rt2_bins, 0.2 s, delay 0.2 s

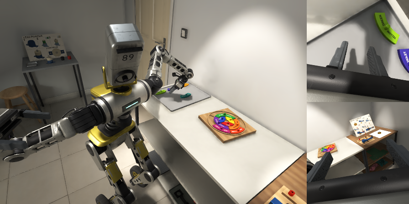R 162 -398 451, 73 68 -7, 68 -73 3, 110. L -58 566 89, -52 -29 -80, -49 87 0, 41. Base. Camera 639 -448 786, -55 63 -55, 74 67 3

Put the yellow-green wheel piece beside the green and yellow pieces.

0 128 128 128 128 128 128 0 95 134 122 128 126 168 161 128 128 128
